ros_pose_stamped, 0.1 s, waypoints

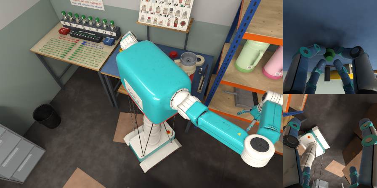R 335 -503 1104, 1 -2 -100, -96 -30 0, 126, tips 0 -72 124, 72 0 123, 0 73 123, -73 0 123. L 244 386 782, 15 55 -82, -85 -35 -39, 26, tips 0 20 123, 20 0 123, 0 -20 123, -19 0 123. Base. Camera -360 -549 2019, 27 50 -82, 83 -55 -6
right_pose: {position: {x: 0.3350, y: -0.5034, z: 1.1045}, orientation: {x: 0.805, y: -0.593, z: 0.009, w: 0.005}}
right_gripper: {position: 0.1261}
right_thumb: {thumb_x: 0.0000, thumb_y: -0.0724, thumb_z: 0.1235}
right_index: {index_x: 0.0725, index_y: 0.0000, index_z: 0.1232}
right_middle: {middle_x: 0.0000, middle_y: 0.0727, middle_z: 0.1233}
right_ring: {ring_x: -0.0726, ring_y: 0.0000, ring_z: 0.1232}
left_pose: {position: {x: 0.2443, y: 0.3860, z: 0.7817}, orientation: {x: -0.817, y: 0.495, z: 0.080, w: 0.285}}
left_gripper: {position: 0.0260}
left_thumb: {thumb_x: 0.0000, thumb_y: 0.0198, thumb_z: 0.1233}
left_index: {index_x: 0.0196, index_y: 0.0000, index_z: 0.1233}
left_middle: {middle_x: 0.0000, middle_y: -0.0195, middle_z: 0.1231}
left_ring: {ring_x: -0.0195, ring_y: 0.0000, ring_z: 0.1229}
base: {forward: 0.0000, left: 0.0000, turn_left: 0.000}

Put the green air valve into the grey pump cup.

right_pose: {position: {x: 0.3349, y: -0.5037, z: 1.1045}, orientation: {x: 0.805, y: -0.593, z: 0.007, w: 0.006}}
right_index: {index_x: 0.0727, index_y: 0.0000, index_z: 0.1234}
right_middle: {middle_x: 0.0000, middle_y: 0.0730, middle_z: 0.1238}
right_ring: {ring_x: -0.0734, ring_y: 0.0000, ring_z: 0.1225}
left_pose: {position: {x: 0.2445, y: 0.3867, z: 0.7808}, orientation: {x: -0.817, y: 0.496, z: 0.078, w: 0.283}}
left_index: {index_x: 0.0195, index_y: 0.0000, index_z: 0.1233}
left_middle: {middle_x: 0.0000, middle_y: -0.0194, middle_z: 0.1232}
left_ring: {ring_x: -0.0194, ring_y: 0.0000, ring_z: 0.1229}
base: {forward: 0.0002, left: 0.0000, turn_left: 0.000}
